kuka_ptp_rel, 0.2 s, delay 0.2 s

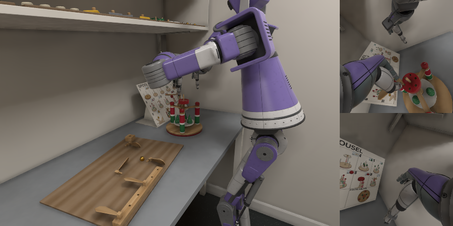R joints -58 144 42 133 44 -107 151, 411 -258 252, 27 -32 -91, 59 -69 42, 96, tips 15 -12 123, 21 106 124, 4 106 125, -13 107 122. L joints 80 34 -77 113 66 -61 11, 406 -28 229, 0 0 -100, -41 91 0, 2, tips 17 -34 124, 17 -57 126, 7 -45 63, -11 -43 56. Torso joints 520. Base. Camera -171 945 501, 52 -79 -33, -84 -54 -4

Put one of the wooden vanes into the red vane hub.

L: PTP_REL {A1 0.09, A2 -0.46, A3 -0.77, A4 -0.27, A5 -0.39, A6 -0.09, A7 -2.03}
L: GRIP(0.2)
